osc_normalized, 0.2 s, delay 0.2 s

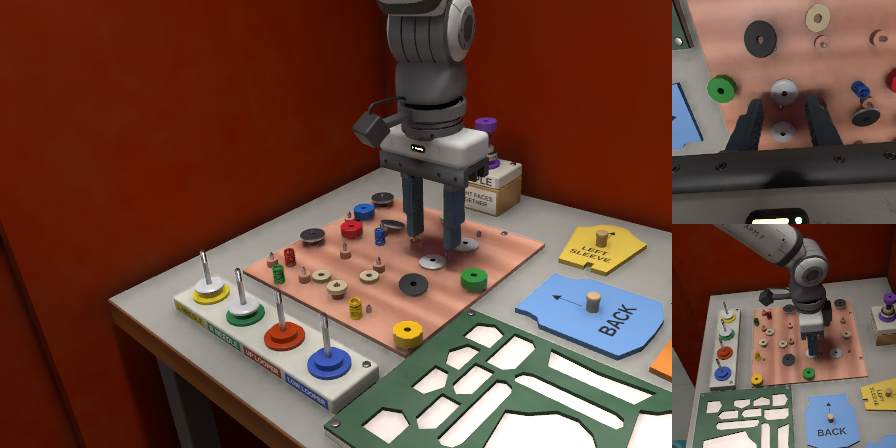R 620 -181 43, 0 0 -100, 53 85 0, 41. Base. Camera 7 -243 368, 86 25 -45, 23 -97 -9

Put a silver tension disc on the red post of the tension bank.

[-0.004, 0.004, -0.028, 0.000, 0.000, 0.000, 0.26, 0.000, 0.000, 0.000]
